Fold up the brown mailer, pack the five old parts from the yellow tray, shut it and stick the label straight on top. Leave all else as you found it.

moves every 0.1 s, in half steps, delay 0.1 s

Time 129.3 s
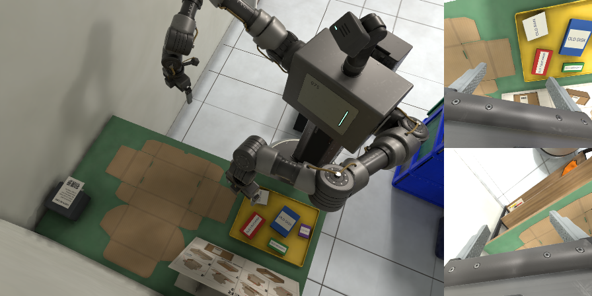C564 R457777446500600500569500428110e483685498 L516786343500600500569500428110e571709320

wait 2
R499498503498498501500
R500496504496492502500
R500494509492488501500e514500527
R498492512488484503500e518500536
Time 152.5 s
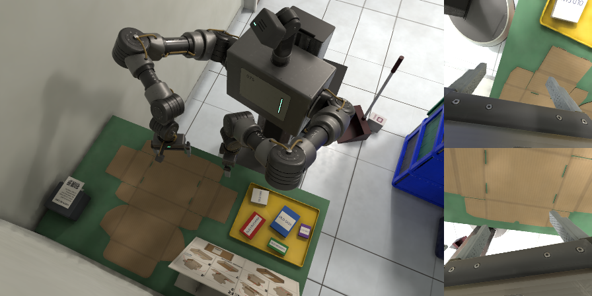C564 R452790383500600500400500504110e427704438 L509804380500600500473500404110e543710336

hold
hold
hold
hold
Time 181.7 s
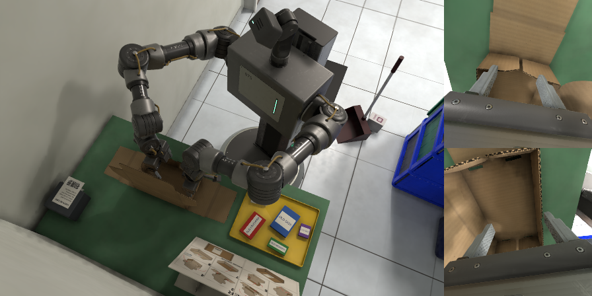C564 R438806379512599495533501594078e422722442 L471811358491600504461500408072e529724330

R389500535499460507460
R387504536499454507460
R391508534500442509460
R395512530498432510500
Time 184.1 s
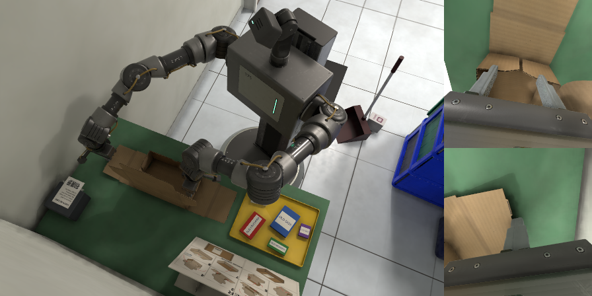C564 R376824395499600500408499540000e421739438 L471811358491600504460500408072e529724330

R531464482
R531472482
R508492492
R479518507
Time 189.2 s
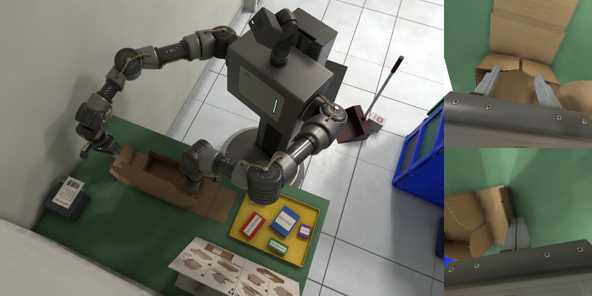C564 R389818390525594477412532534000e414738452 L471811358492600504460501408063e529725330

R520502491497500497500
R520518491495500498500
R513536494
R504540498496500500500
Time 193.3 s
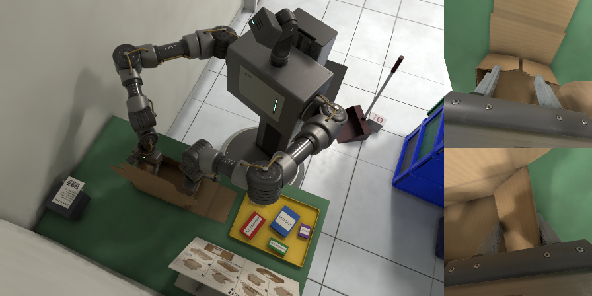C564 R421821377485593466408499540060e412739455 L471811358492600504460501408063e529725330

R463512514508508518460
R473514507507508517465
R481514502505506511500
R486514502
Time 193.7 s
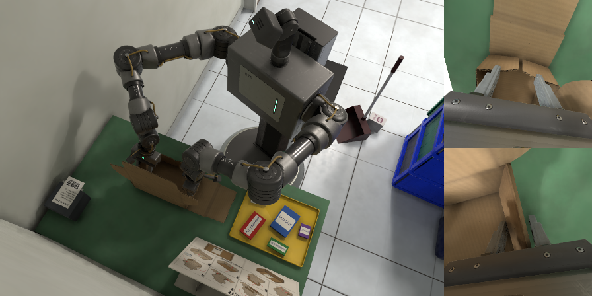C564 R416823379474592471411489544028e413739453 L471811358492600504461501408063e529725330

R497520497
R498522496
R500524496
R502526495502502504495
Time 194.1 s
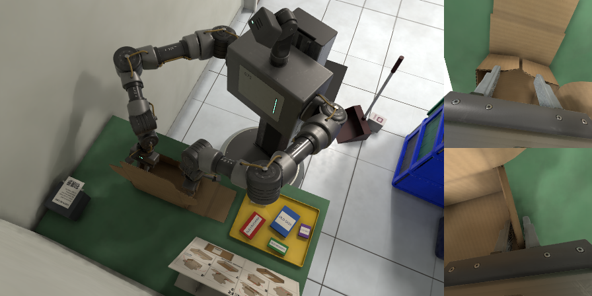C564 R414825379474592470411489544019e413740453 L471811358492600504460501408063e529725330

R502534495
R502538495
R502540495 L504530498
R504544494
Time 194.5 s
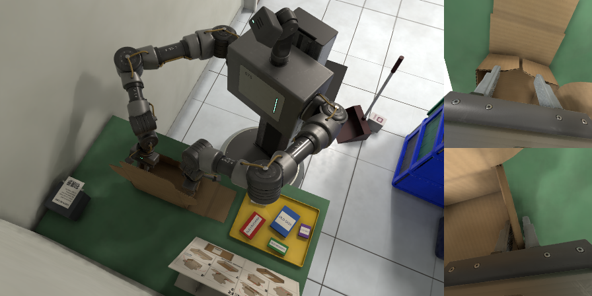C564 R414825380474592471411489544019e413741453 L471811358491600504461500408063e529725330

R503546492
R503546492 L502530499499502498500
hold
R503544492
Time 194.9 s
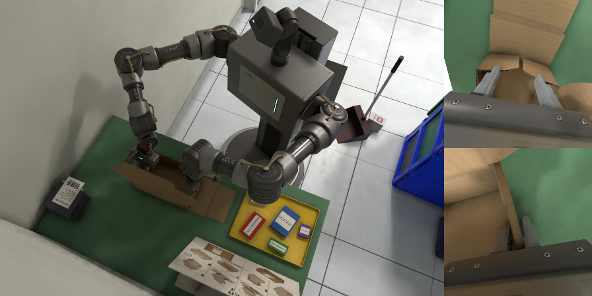C564 R414826380475593473411489545019e413741452 L471811358491600504461500408064e530725329

hold
hold
R504542489496498506500
hold
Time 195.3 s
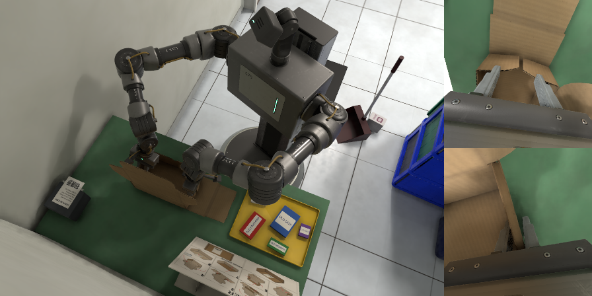C564 R414826380474593474411488545018e413741452 L471811358491599504461500408064e530725329

R504544489
hold
R504546489
hold
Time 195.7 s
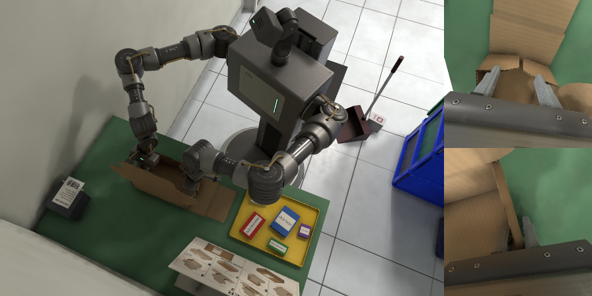C564 R414826380474593474411488545019e414741451 L471811358491599504461500408064e530725329

hold
hold
hold
R504544489493498505490
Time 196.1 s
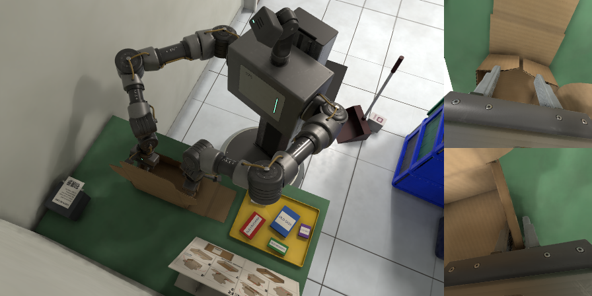C564 R414827380474593474412488545019e414742451 L471811358491599504461501408064e530725329

hold
R504542489494498507500
hold
R502544488
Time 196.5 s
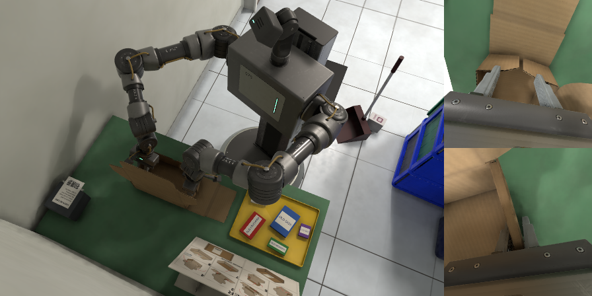C564 R414827380477594473411491545016e413742453 L471811358491600504461501408064e530725329

R502544488497500512503
hold
hold
hold
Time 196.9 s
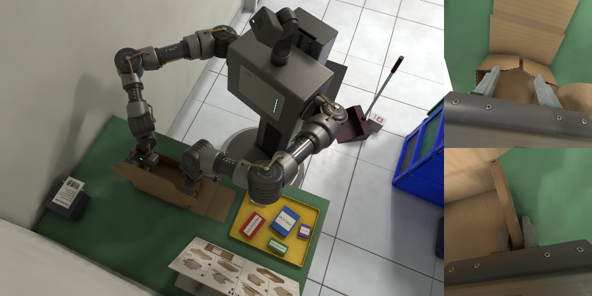C564 R414827380477594474410490543019e413742452 L471811358491600504461501408064e530725329

hold
R502540488491504510507 L501518497
R501536487 L501506497498504496500
R502522488 L505488491497514497500
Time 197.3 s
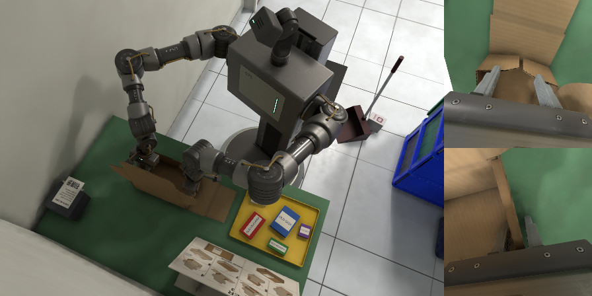C564 R414827380477594475410489542026e413742452 L472811358492600504460501408064e530725329

R502504488490504507500 L509470485496522495500
R502490488486498497500 L513470484496524495500
R502478490480494485500 L510482489497520497500
R500482496485494485500 L507494495497512499500
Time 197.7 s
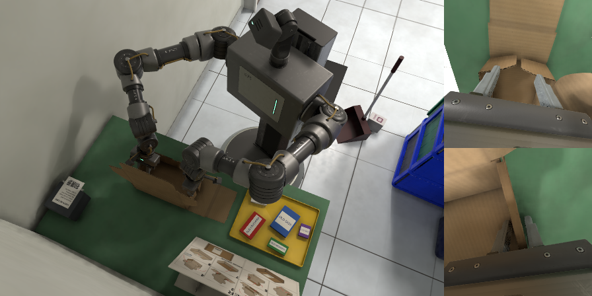C564 R416826378480593471409493542026e412742456 L474806356495600503448500415065e531720330

R500490500 L503498501499506498500
hold
L502504499500500500500
hold
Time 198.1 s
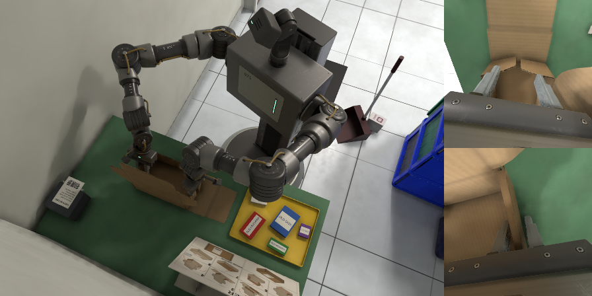C564 R415823378485593466408500540026e411742459 L474805356496600503444500417065e531719330

L500502500
hold
hold
R503502501
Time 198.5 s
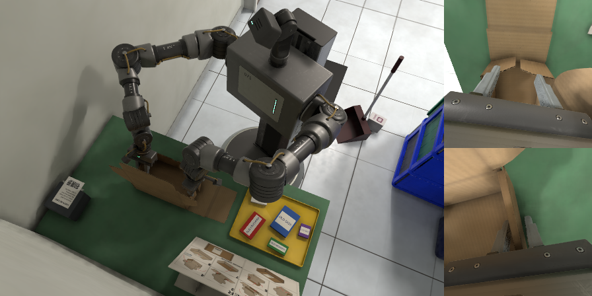C564 R415824379485593466408500540026e411742459 L474805356496600502444499417065e531719330

R503502503
hold
hold
hold
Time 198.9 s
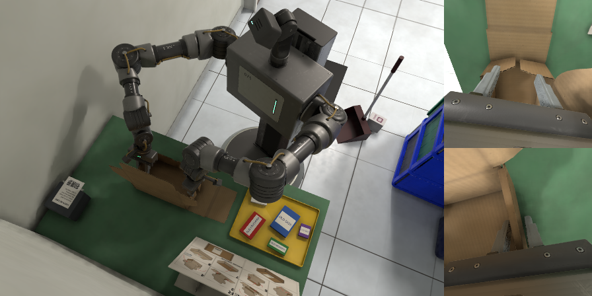C564 R416824379485593466408500540026e411742459 L474806356496600502445499417065e531720330

R499500498500500500481 L511502495500512500460
L524502490497526499460
R499500498 L543504479497546499460e531484480
L555504472497562499460
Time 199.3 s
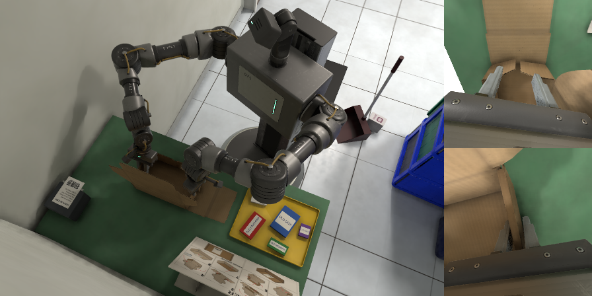C564 R416824379485593466408500540010e411742459 L477806354496600502435499424040e534718328

L564504466497570499467
L566504467497572497500
L564506468497572497500
L564506468497572497500
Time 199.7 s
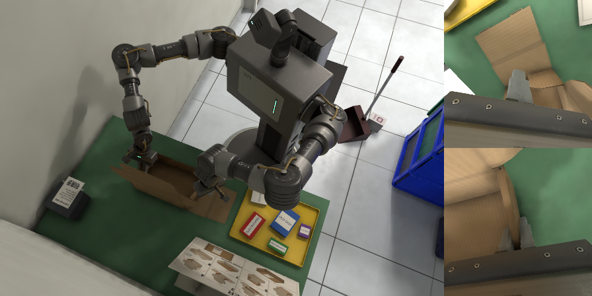C564 R416824378485593466408500540009e411742459 L490807348498600501407499464000e545715322

L566512467498574496500e550490474
L564524468498572496500e544496476
L560550467499566498500
L553572471500556500500
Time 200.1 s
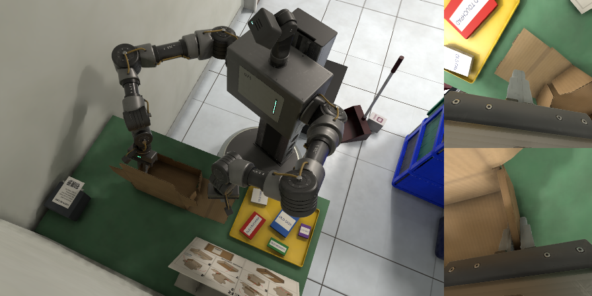C564 R416824379485593466408500540009e411742459 L503810342500600500401500514000e554715316

L540570476500540500500
L526552484500526500500
L512526493
L504508498500504500500
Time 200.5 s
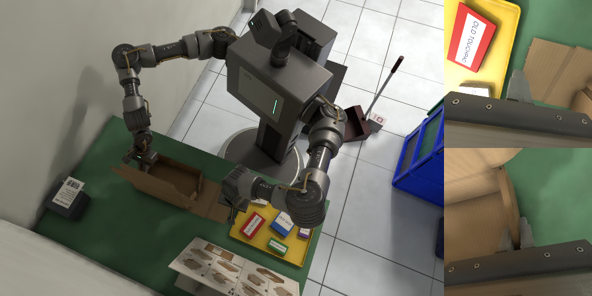C564 R416824378485593466408500540009e411742459 L511823337500600501408500539000e557723312

hold
hold
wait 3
L501498502
L502498504
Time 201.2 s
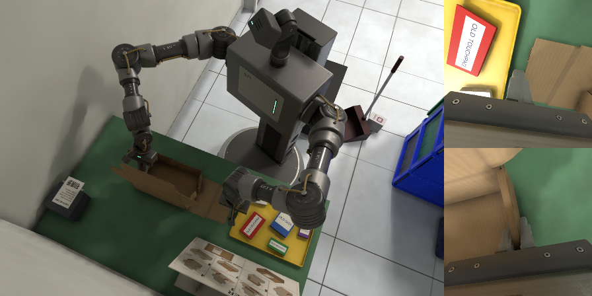C564 R416824379485593466408500540009e411742459 L511823337500600501408500540000e557723312

hold
hold
hold
L499512498
L498526496
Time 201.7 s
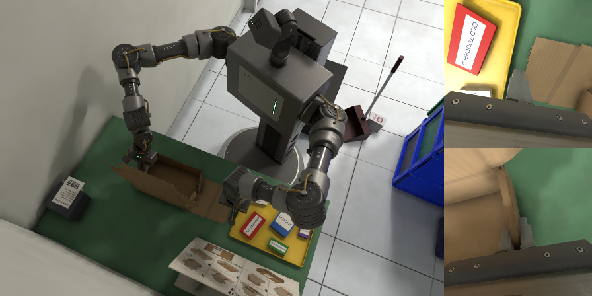C564 R416824379485593466408500540009e411742459 L511823338500600500408500540000e557723312

L497534497
L495534498
L490522502
L485510506498500501500
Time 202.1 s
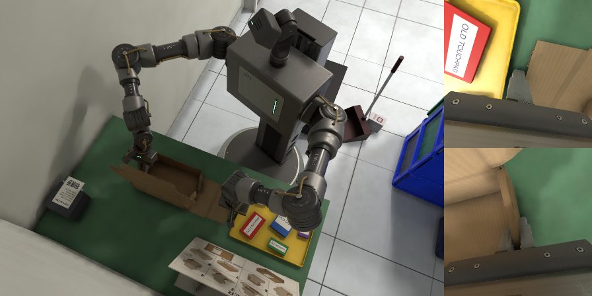C564 R416824379485593466408500540009e411742459 L510829337500600501408500540000e555728312

L483502507
L487500506
L491492504e494488507
L491484504
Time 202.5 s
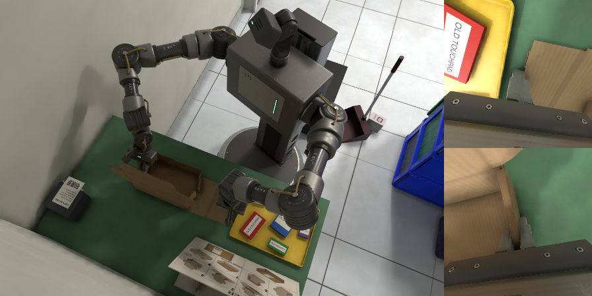C564 R415824379485593466408500540009e411742459 L508829338501600500408501540000e553727313

L492474506
L488466507
L482462510
L474460511
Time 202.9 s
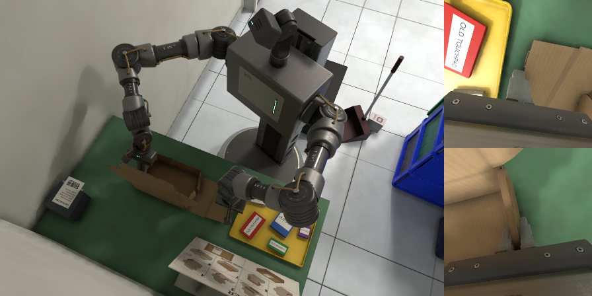C564 R415824379484593466408499540009e411742459 L507823338501600499408501540000e553723314

L469462514
R507502497499498498500 L468468516
L492486506502502504500
L520508491
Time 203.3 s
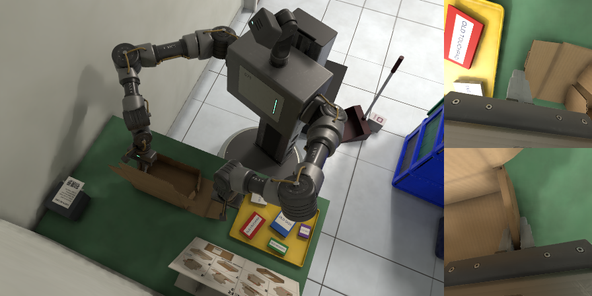C564 R415824379484593466408499540009e411742459 L504817340501600499408501540000e551719316

L536536482
L534554483
L522558490
L507546497e495528493
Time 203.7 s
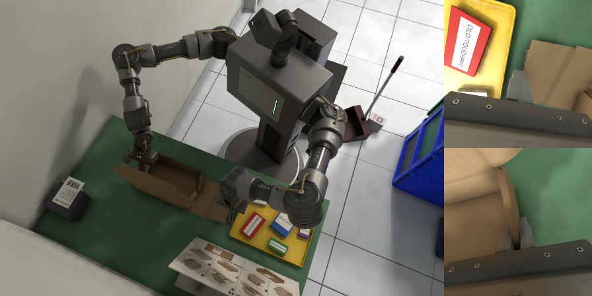C564 R416824379485593466408500540009e411742459 L510826337500600500408500540000e556725312

R498500501 L500526500
hold
hold
hold
L503500501
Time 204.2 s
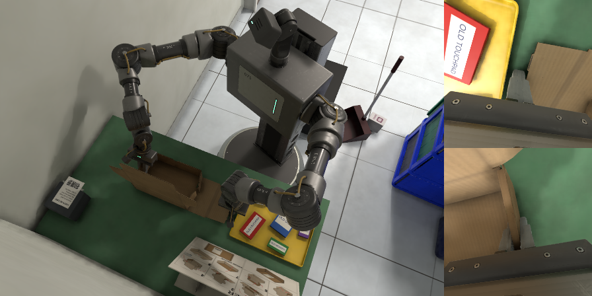C564 R416824379485593465408500540009e411742459 L510829337500600500408500540000e555727312

L501500502
L495500504
L488496507
L485486506
